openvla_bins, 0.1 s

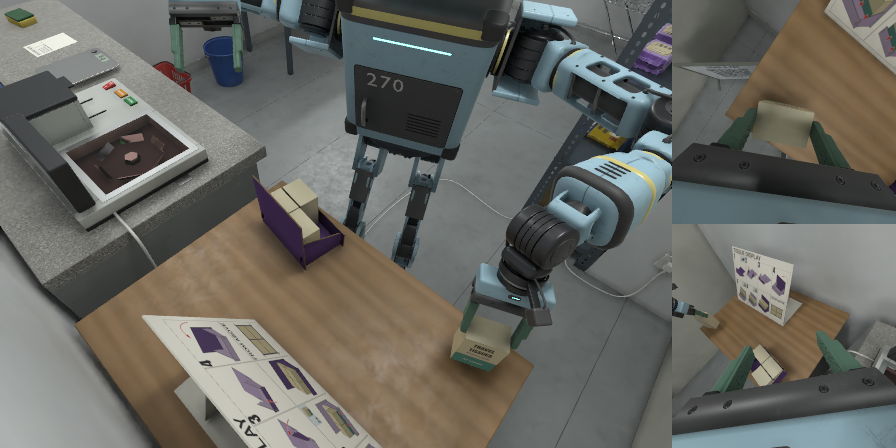R -219 -276 659, 4 100 1, -100 4 -7, 87. L 266 187 662, -12 81 57, -94 -28 20, 74. Base. Camera 1644, 3 -62 -79

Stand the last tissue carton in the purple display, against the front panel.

128 128 128 128 128 128 202 125 119 122 129 133 135 167 128 128 128
